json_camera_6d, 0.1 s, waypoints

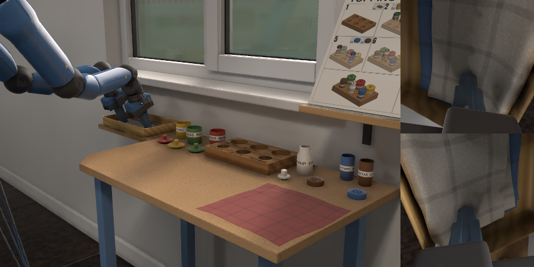R -199 -26 1803, 29 83 48, 67 -53 52, 0. L -313 -56 1937, 29 82 49, -67 54 -52, 0. Base. Camera 447, -1 -97 -25
{"right": {"position": [-0.199, -0.026, 1.803], "rotation": [-0.685, -0.175, 0.707, 0.670, -0.533, 0.517], "gripper": 0.000}, "left": {"position": [-0.313, -0.056, 1.937], "rotation": [0.688, 0.174, -0.705, -0.665, 0.540, -0.516], "gripper": 0.000}, "base": [0.000, 0.000, 0.000]}

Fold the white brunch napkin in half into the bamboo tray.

{"right": {"position": [-0.198, -0.025, 1.804], "rotation": [-0.684, -0.174, 0.708, 0.672, -0.527, 0.520], "gripper": 0.000}, "left": {"position": [-0.311, -0.052, 1.939], "rotation": [0.683, 0.168, -0.711, -0.672, 0.525, -0.522], "gripper": 0.000}, "base": [0.000, 0.000, 0.000]}
